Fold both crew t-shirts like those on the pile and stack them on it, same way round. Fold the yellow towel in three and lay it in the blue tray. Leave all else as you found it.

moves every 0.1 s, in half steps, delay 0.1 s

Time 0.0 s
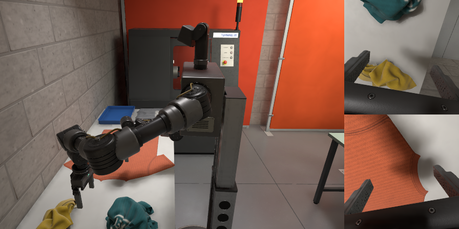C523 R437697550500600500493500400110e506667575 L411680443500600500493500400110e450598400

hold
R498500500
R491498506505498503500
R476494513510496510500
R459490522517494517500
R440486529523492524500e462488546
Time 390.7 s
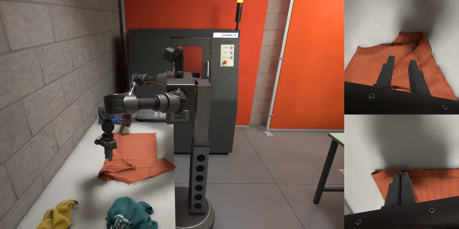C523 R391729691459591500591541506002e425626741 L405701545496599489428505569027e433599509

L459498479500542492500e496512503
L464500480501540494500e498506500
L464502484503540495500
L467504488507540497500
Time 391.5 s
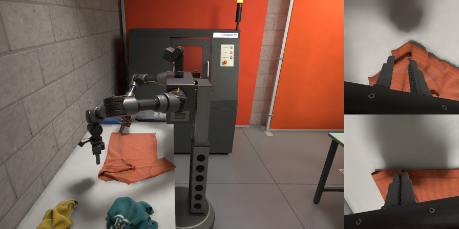C523 R391729691459591500591541506002e425626741 L392702539499600496473504596027e433602508

L487508496506520501500
L493506497502512502500
L498502498
hold
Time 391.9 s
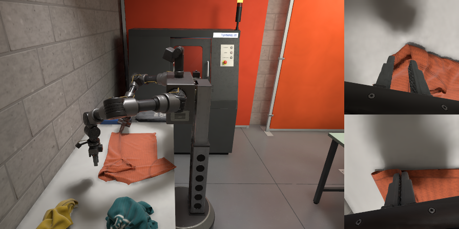C523 R391729691459591500591541506002e425626741 L389704538499600500485500599027e433603508

hold
L502508502500506500510
L505518503500514498500
L509530504500522498500
L509538506500528498500e496534501
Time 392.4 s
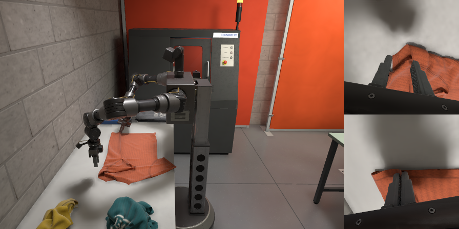C523 R391729691459591500591541506002e425626741 L390706538499600500489500599037e433604508

L511546506500534500500e499546496
L509550504502536500500
L507552503502538500500
L505554503500536500500
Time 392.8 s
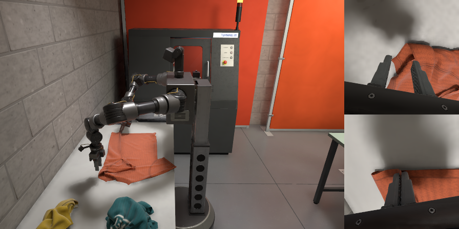C523 R391729691459591500591541506002e425626741 L392714540500600500510500600037e432611508

L503552506500532500500
L503550506500526500500
L501548504500522500500
L501546504500518500500e499542506
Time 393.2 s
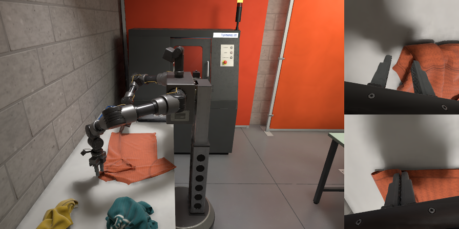C523 R391730691459591500591541506002e425626741 L392724540501600500531500595037e430616510

L500536502500514502500
L502528502500510502500
L500516500
hold
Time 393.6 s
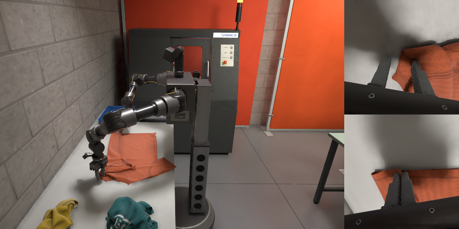C523 R391729691459591500591541506002e425626741 L392731541500600500541500591037e430623511

L500500500
hold
hold
L500502500
L500504500
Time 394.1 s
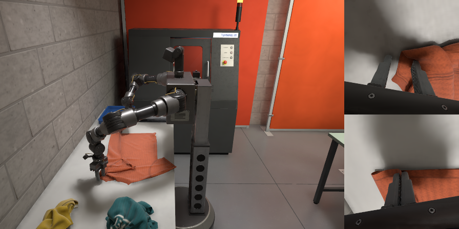C523 R391729691459591500591541506002e425626741 L392732541500600500541500591037e430623512

L500506500
L500506500
L500506500
L500506500
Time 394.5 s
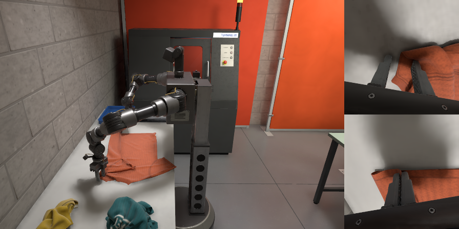C523 R391729691459591500591541506002e425626741 L392733541500600500541500591037e430624512

L500506500
hold
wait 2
L502504502500500498464
L505504505
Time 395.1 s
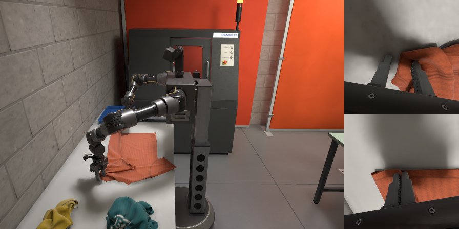C523 R391729691459591500591541506002e425626741 L392733541500600501541500591037e430624512

L506504511
L508504513498500500500
L506504509
hold
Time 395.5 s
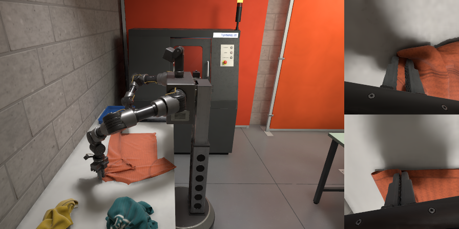C523 R391729691459591500591541506002e425626741 L393733543501600501541499591007e429625513

L500506502
hold
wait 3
L501506496
L500506488
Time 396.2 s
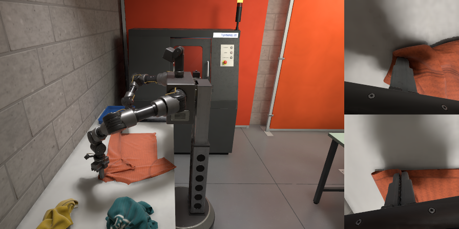C523 R391729691459591500591541506002e425626741 L393734543500600500541500591000e429625513

L500504480
L500504476
L499506474
L499506474
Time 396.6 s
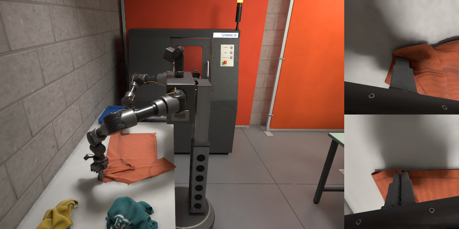C523 R391729691459591499591541506002e425626741 L393733541500600500541500591000e430625511

L499504472
L499504474
L499506472
L499504474
